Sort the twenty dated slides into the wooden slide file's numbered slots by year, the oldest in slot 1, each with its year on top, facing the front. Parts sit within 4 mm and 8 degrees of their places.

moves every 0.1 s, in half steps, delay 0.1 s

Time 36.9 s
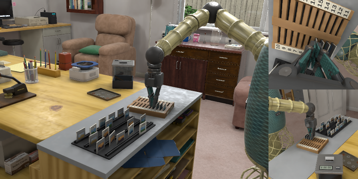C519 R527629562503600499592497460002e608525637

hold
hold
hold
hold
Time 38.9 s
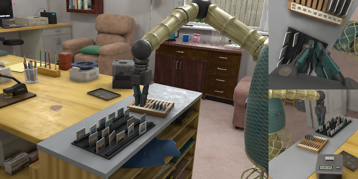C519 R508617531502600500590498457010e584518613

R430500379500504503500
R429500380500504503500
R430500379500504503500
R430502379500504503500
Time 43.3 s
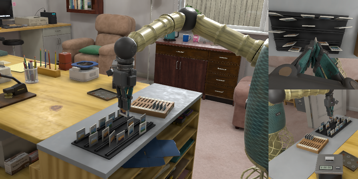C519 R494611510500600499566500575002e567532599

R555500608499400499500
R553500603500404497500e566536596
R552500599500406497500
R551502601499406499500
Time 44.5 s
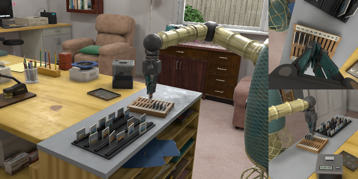C519 R524616568503600498409503541002e612552649

hold
hold
R500500500
R500506500
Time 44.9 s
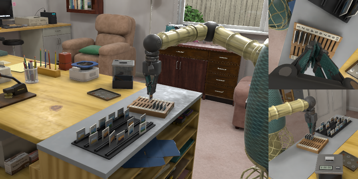C519 R524616568503600499409503540002e612552649

R501520499499500501500
R501532499
R500538500
R501538499
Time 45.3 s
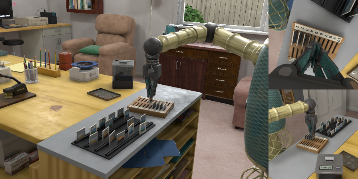C519 R525621568502600498409503540002e612553649

R501534499e494524500
R501528499
R500522500
R500514500
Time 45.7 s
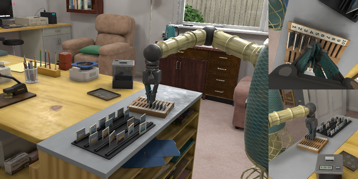C519 R525628568503600498409503540002e611558649

hold
hold
hold
R499500499500500500510
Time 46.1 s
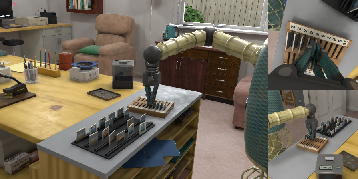C519 R525629568502600498409503540002e611559650

R499500499500500500504
R500498500
R501490499
R501478499
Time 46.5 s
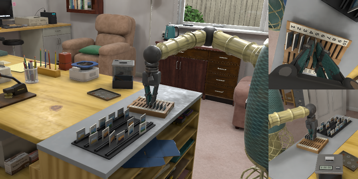C519 R525629568503600498409503540010e611559650

R500460497
R498450493
R494460472500502500500
R486478448501504501500
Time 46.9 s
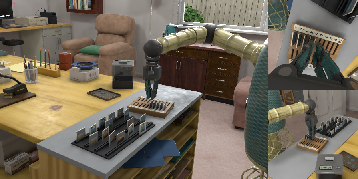C519 R525620567502600498409503541010e612554649

R478492416503506500500e432492458
R473500389501508501500
R470504375501510501500
R470508378501510501500
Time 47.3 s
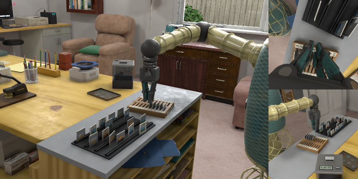C519 R519619547501600499411502545010e599552641

R475516399501508501500e425500434
R483524428500506503500e448512453
R489520462
R495512485499502501500
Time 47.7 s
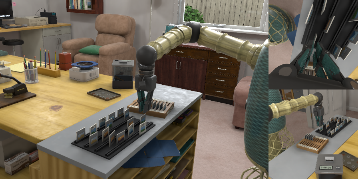C519 R514623527501600500414500550010e582551626

hold
R500502500
hold
hold
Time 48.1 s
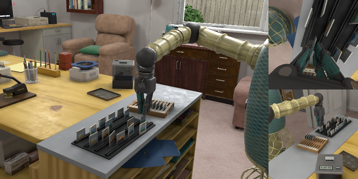C519 R514624526500600500414500551010e580552625

hold
R500510500
R500522500
R500526500
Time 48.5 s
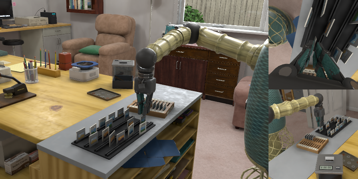C519 R514625527500600500414500551010e580552625

R500524500
R501514499
hold
R500500500
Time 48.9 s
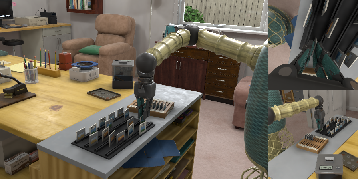C519 R514629526500600500414500551010e580554625

hold
hold
R500500500500500500490
hold
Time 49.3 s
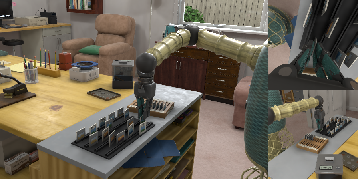C519 R514629527500600500414500551010e580554625

hold
hold
R500496500
R500488500
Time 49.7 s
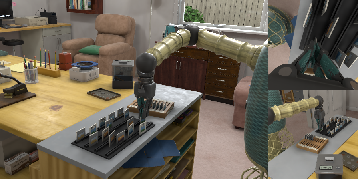C519 R514629527500600500414500551002e580554625

R500470500
R501444499
R501428499500502500500e508468500
R500430500500504500500
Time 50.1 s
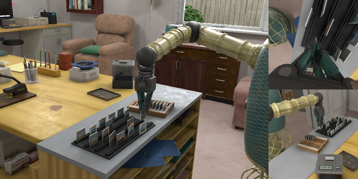C519 R514620527500600500414500551002e581550625

R500450508500518500500
R500472520500540500500
R505492530501566499500
R504498542501590499500e527484521
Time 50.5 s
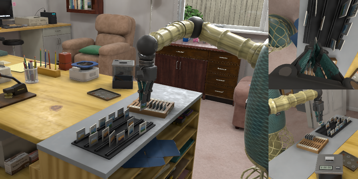C519 R514612529500600500427500568002e584544626

R504498548501602499500
R507500551500608497500
R507500551501612499500e536478523
R505500549501612499500e534478519
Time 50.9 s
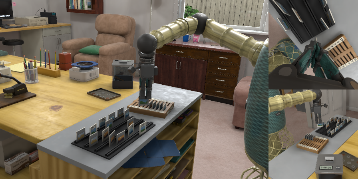C519 R515611540501600500495500600002e590540631

R504500551501612499500e537476519
R505498549501612499500e536476518
R507498551504612498500e536476518
R507498551504610498500e534474513
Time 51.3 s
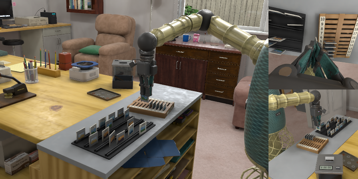C519 R517611551502600499571499570002e598535635

R504502551503610497500e534476513
R504502551501610499500e533476512
R505508547501602499500e530478509
R505516535501582499500e521486507
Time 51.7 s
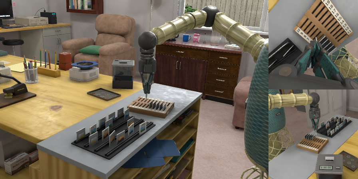C519 R518612562503600498600497496002e606530638

R503522525503558497500e510498504
R500516514503532500500e503502503
R502508504501512501500
hold
